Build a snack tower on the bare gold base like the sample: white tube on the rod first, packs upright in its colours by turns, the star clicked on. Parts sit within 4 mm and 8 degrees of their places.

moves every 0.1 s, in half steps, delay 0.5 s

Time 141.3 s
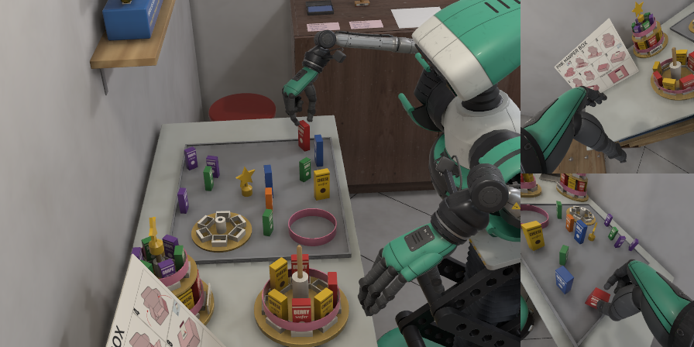C535 R515727641509598481410499456013t515527625i515566625m507544574r490540566l479539559e614693663 L543687434500600500599500514096t515512623i521394624m504394625r487393622l472396602e640677418

hold
Rt503504500i502498500
Ri502495499
Rt503505500
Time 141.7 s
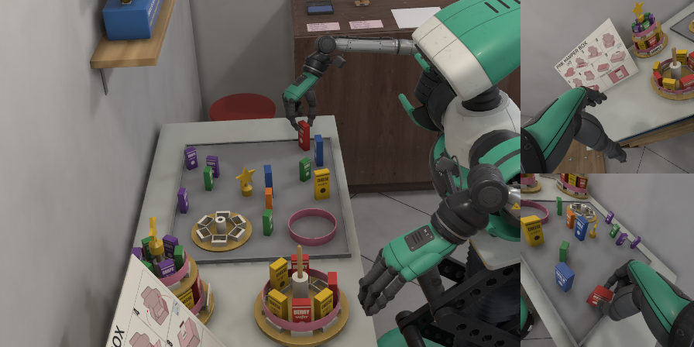C535 R515731642509598481410499456013t515527625i515566625m507544574r490540566l479539559e615693663 L543687434500600500599500514096t515512623i521394624m504394625r487393622l472396602e640677418

Rt501504500i501495499
Rt501505500i502495499
Rt500506499
Rt501508499
Rt501508498
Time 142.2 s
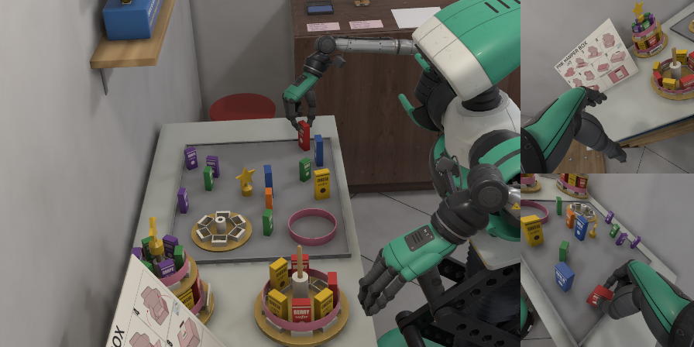C535 R515731642508598481410499456008t518530625i517563625m507544574r490540566l479539559e615693663 L543687434500600500599500514096t515512623i521394624m504394625r487393622l472396602e640677418

hold
Rt502505499
hold
hold
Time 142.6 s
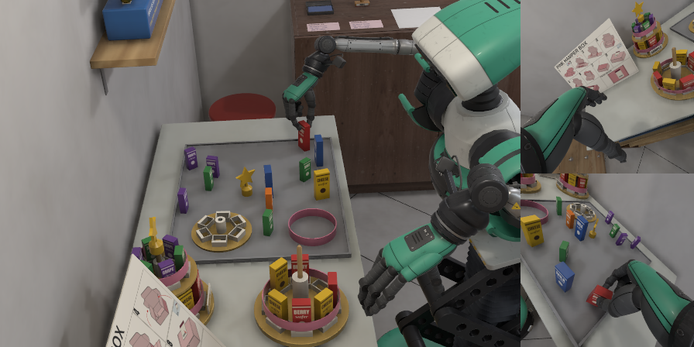C535 R515731642508598481410499456005t518532625i519561625m507544574r490540566l479539559e615693663 L543687434500600500599500514096t515512623i521394624m504394625r487393622l472396602e640677418

R499476491500502500500
R496450480e493504502
R491434449500506500500
R486432420500508500500
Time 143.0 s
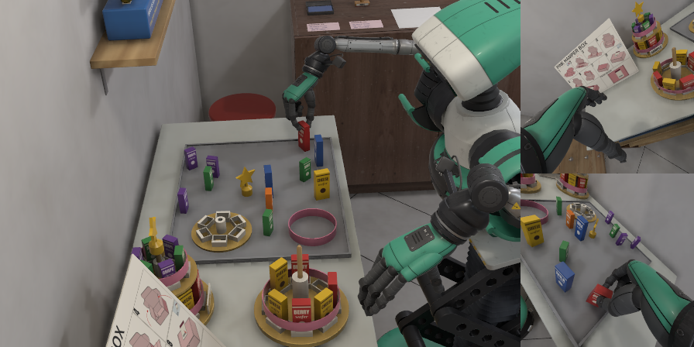C535 R515731642508598481410499456005t519533625i519562625m507544574r490540566l479539559e615693663 L543687434500600500599500514096t515512623i521394624m504394625r487393622l472396602e640677418

R483436396500510500500
R481442389500510500500
R480450385500510500500e436478515
R479456382498512499500e422476513
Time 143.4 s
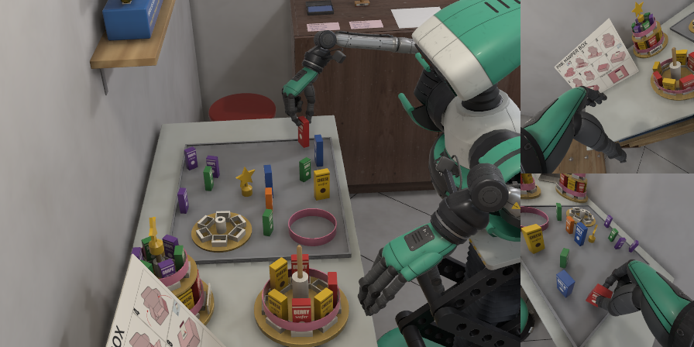C535 R515724639508598481409499458005t520533625i519562625m507544574r490540566l479539559e614693663 L543687434500600500599500514096t515512623i521394624m504394625r487393622l472396602e640677418

R479460382497512501500e412472507
R479460380497512501500
R479464380498512499500
R478468378500512500500
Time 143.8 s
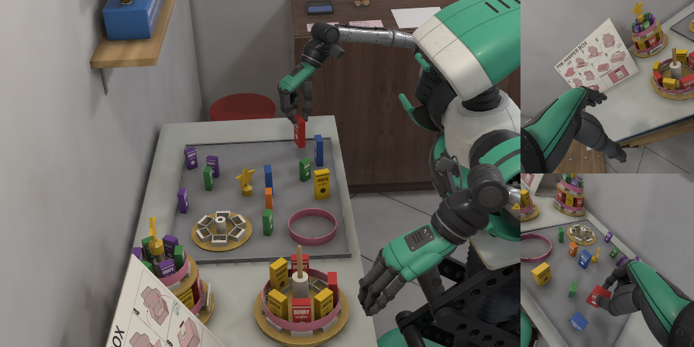C535 R511711617507598481407500464005t520533625i519562625m507544574r490540566l479539559e607689665 L543687434500600500599500514096t515512623i521394624m504394625r487393622l472396602e640677418

R478470379500512500500
R478470378498512499500e380444447
R478474378497512501500
R479476376499512502500
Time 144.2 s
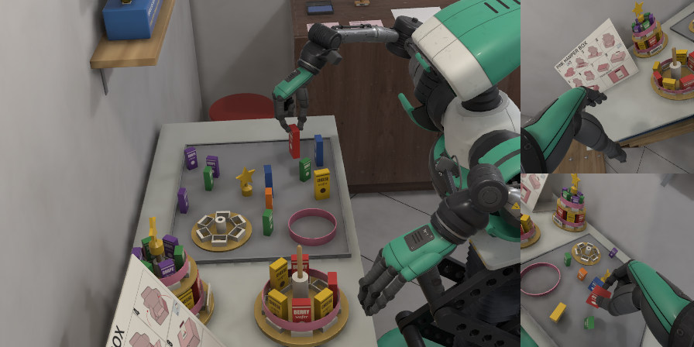C535 R507703592505598480404499472005t520533625i519562625m507544574r490540566l479539559e588683666 L543687434500600500599500514096t515512623i521394624m504394625r487393622l472396602e640678418

R479480376500512500500
R479480376498512499500e410446394
R479484376497512501500
R479488374499512502500
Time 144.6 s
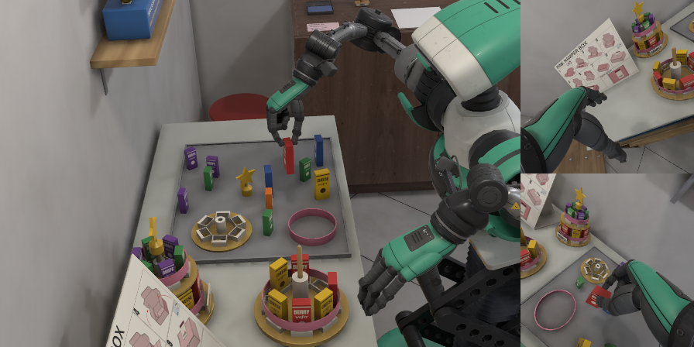C535 R502697566505598479402500480005t520533625i519562625m507544574r490540566l479539559e562673659 L543687434500600500599500514096t515512623i521394624m504394625r487393622l472396602e640677418

R479496374499512502500
R479500374499512502500e458474373
R479508376498512499500e469482373
R478516378498512499500e479492374
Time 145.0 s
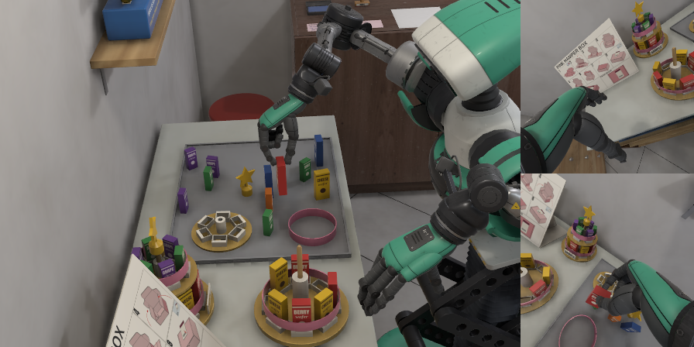C535 R498692540503598479401501489005t520533625i519562625m507544574r490540566l479539559e540662640 L543687434500600500599500514096t515512623i521394624m504394625r487393622l472396602e640677418

R480534386499510502500e488504381
R482562404499510502500e490522398
R488584438e491534436
R494598473e489540469
